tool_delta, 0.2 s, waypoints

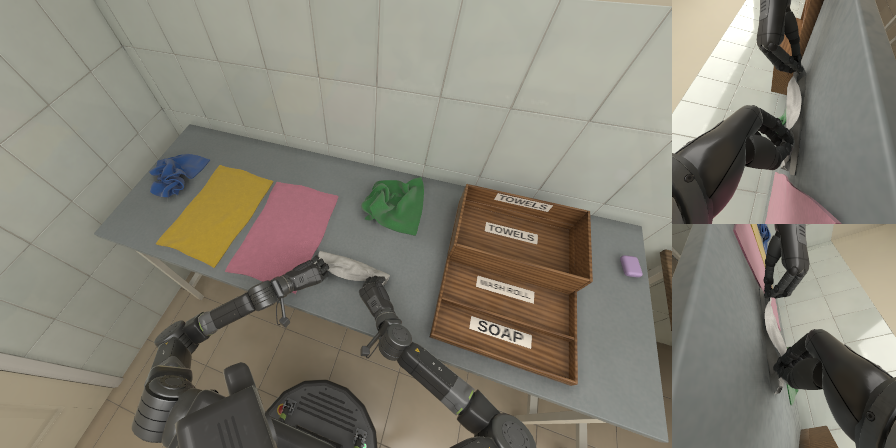R 52 978 379, 23 70 68, -67 -39 63, 0, tips 15 50 122, 23 52 126, 3 51 126, -12 47 122, -27 49 110. L -124 979 445, 27 70 67, -92 39 -4, 0, tips 16 -47 121, 24 -57 125, 5 -53 124, -13 -50 122, -28 -53 109. Base. Camera 1010, -6 84 54, 100 7 0

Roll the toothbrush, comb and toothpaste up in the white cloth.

R503498504t505527484i496480491m502489494r500501500l500500500 L503503505t503477487i496516493m500506497r500500500l500500500 B500500500
